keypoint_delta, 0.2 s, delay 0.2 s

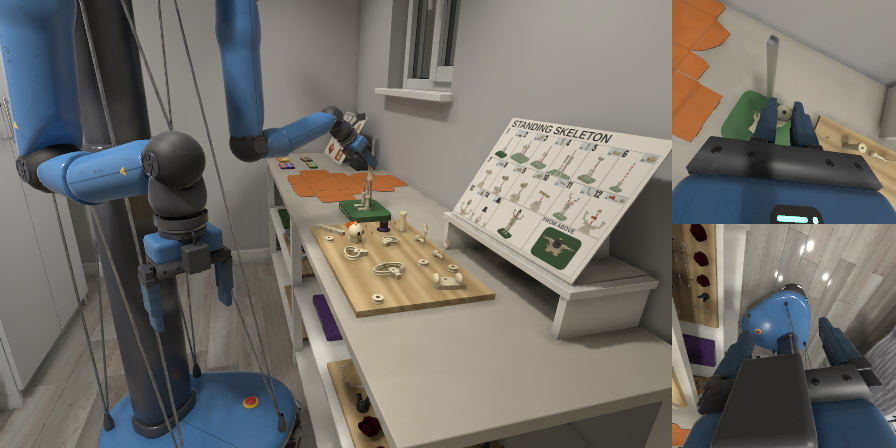R -209 327 502, -1 100 0, -74 0 -67, 94. L 125 270 1333, 62 68 39, 54 0 -84, 22. Base. Camera 466, 1 35 94, 100 -2 0

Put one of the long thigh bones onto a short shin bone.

L496509504489501520512501483 B500500500
